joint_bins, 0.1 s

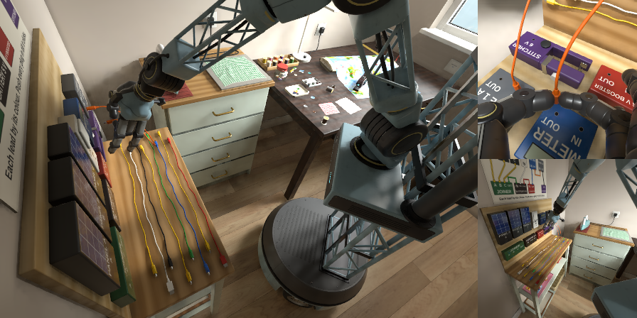R joints -38 36 -23 99 -114 -7 -8, 881 291 998, 68 17 -72, -66 56 -49, 4, tips 0 -16 158, 30 95 176, 0 12 160, -30 94 176. Torso joints 447. Base. Camera 335 702 1519, 18 -64 -75, -92 -37 10

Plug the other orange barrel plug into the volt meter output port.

128 128 128 128 128 128 128 0 128 126 130 128 128 128 128 132 130 128 128 128 128 128 128 128
